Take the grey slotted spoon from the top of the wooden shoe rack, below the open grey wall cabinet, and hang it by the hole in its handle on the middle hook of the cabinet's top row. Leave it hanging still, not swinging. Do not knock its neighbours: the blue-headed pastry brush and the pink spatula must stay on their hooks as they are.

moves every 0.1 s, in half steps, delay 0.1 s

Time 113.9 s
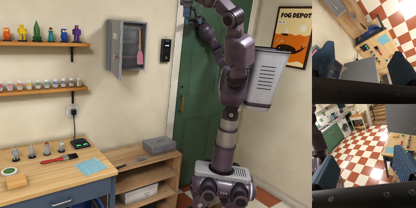C517 R572497796455507411412512545094e647556863 L548494675499600501481501402094e606491628

hold
R502498498 L498510500498502500500
R504498494500502502500 L496524500496506500500e486512480
R510494488500504502500 L494548498494512500500e468524462
R514492480502506504500 L490574496490518498500e454538448
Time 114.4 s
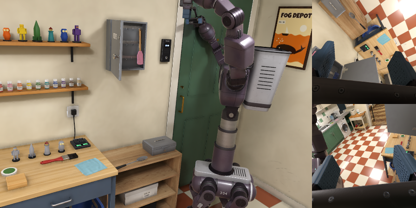C517 R573497795454507411412511546094e648556863 L547497676499600499478499402094e605492627

R522488474502510506500 L484600496486524500500e442548442
R530488472502514506500 L480620496484526504500e450548446
R538490476502518508500 L476630496484528508500e466540456
R542492480502520510500 L472632496486528510500e476532466
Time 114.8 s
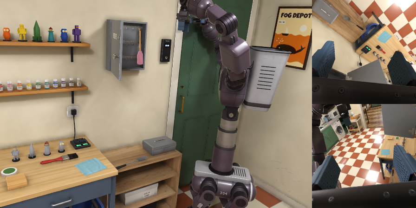C517 R577495790448506415415508553094e653553862 L544518675497599489463489408094e595500616

R540498488502518510500 L466632498486526512500e476528474
R530504498502516508500 L460634498488526514500
R520506504502512506500e598460458 L454632500490526516500e456542476
R514504506502510504500 L452630502494524518500e452542480
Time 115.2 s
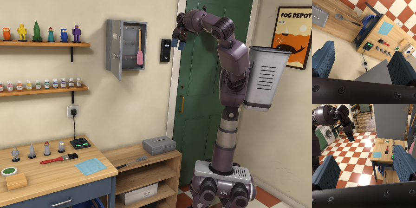C517 R585494789437503422422501563094e672547857 L536545674485597481448476418094e590507611

R506502504 L448628506496522518500e456536490
R502502504 L444626510498522518500e458532500
L442626514500522518500e456532506
L442624516502520516500e452534510
